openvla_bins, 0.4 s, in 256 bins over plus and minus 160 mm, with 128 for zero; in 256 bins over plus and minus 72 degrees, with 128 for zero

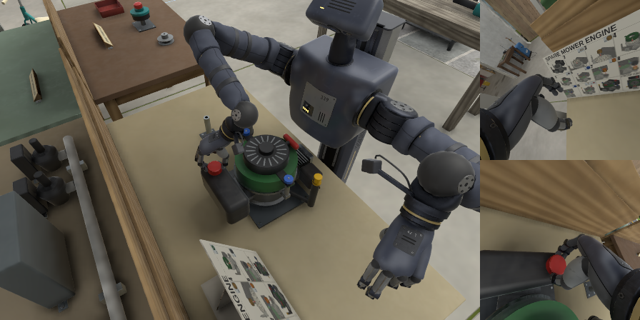R -82 19 912, 5 65 76, -100 3 4, 39, tips 15 19 124, 24 72 125, 6 72 125, -10 43 56, -22 42 51. L 258 209 550, 4 64 76, 57 -65 51, 63, tips 15 -8 124, 24 -85 125, 6 -85 125, -10 -40 66, -21 -39 60. Base. Camera 1639, -4 -65 -76

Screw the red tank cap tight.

128 129 128 131 180 190 63 128 128 128 128 128 128 127 129 128 128 128 128 128 128 128 128 128 128 128 128 128 166 128 128 128 128 128 128 128 128 128 128 128 128 128 128 128 128 128 128
